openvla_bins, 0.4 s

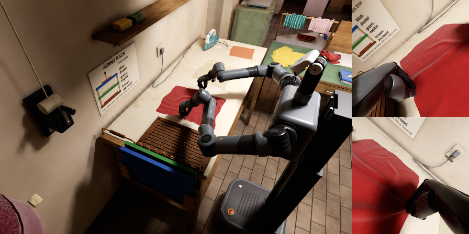R 195 -205 1659, 2 73 68, -89 -29 34, 0, tips 14 41 123, 23 46 123, 6 49 125, -13 48 121. L 69 -22 1465, 1 73 68, 90 29 -33, 0, tips 16 -41 124, 24 -52 125, 6 -51 125, -13 -52 121. Base. Camera 1885, 0 -72 -69

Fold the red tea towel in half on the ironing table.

127 130 132 126 129 127 148 125 88 134 131 162 131 128 155 129 126 149 128 125 129 132 126 128 125 147 128 151 127 130 107 128 128 107 128 126 107 128 128 128 128
